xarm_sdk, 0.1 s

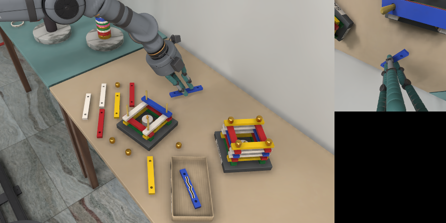R 806 -59 73, 46 -21 -86, -78 36 -51, 22. Camera 256 -592 760, 45 51 -73, 78 -63 4
arm.set_servo_cartesian([806.4, -59.3, 72.9, -149.5, 0.2, -114.7])
arm.set_gripper_position(144)

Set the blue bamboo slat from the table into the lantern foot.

arm.set_servo_cartesian([789.5, -62.3, 115.9, -149.9, -0.1, -114.9])
arm.set_gripper_position(95)
